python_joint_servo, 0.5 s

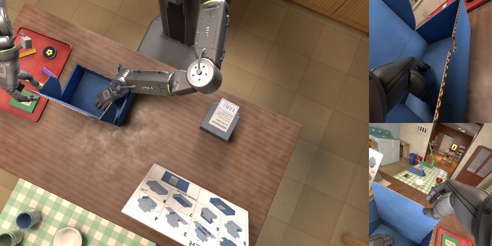R joints 95 42 -69 91 74 -70 55, 618 -129 321, 9 38 -92, 99 2 11, 18, tips 13 24 104, 19 55 105, 5 54 105, -8 34 56, -18 33 50. L joints 88 23 -112 98 52 -38 53, 519 -32 13, 3 -2 -100, -71 70 -3, 81, tips 13 10 102, 18 -88 104, 3 -90 105, -10 -90 102, -24 -87 86. Torso joints 658. Base. Camera 607 341 1047, -12 -5 -99, -41 91 1
right.servo_j([1.656, 0.729, -1.209, 1.581, 1.299, -1.225, 0.962])
right.gripper.move(0.018)
right.move_thumb(0.013, 0.024, 0.104)
right.move_index(0.019, 0.055, 0.105)
right.move_middle(0.005, 0.054, 0.105)
right.move_ring(-0.008, 0.034, 0.056)
right.move_little(-0.018, 0.033, 0.050)
left.servo_j([1.542, 0.393, -1.955, 1.707, 0.915, -0.669, 0.917])
left.gripper.move(0.081)
left.move_thumb(0.013, 0.010, 0.102)
left.move_index(0.018, -0.088, 0.104)
left.move_middle(0.003, -0.090, 0.105)
left.move_ring(-0.010, -0.090, 0.102)
left.move_little(-0.024, -0.087, 0.086)
torso.move(0.658)
base.move(0.000, 0.000, 0.000)

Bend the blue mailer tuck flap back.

right.servo_j([1.577, 0.798, -1.223, 1.715, 1.152, -1.103, 1.033])
right.gripper.move(0.017)
right.move_thumb(0.013, 0.024, 0.105)
right.move_middle(0.005, 0.054, 0.106)
left.servo_j([1.533, 0.377, -1.975, 1.677, 0.954, -0.662, 0.889])
left.gripper.move(0.072)
left.move_thumb(0.011, 0.005, 0.103)
left.move_index(0.018, -0.090, 0.104)
left.move_middle(0.004, -0.074, 0.108)
torso.move(0.657)
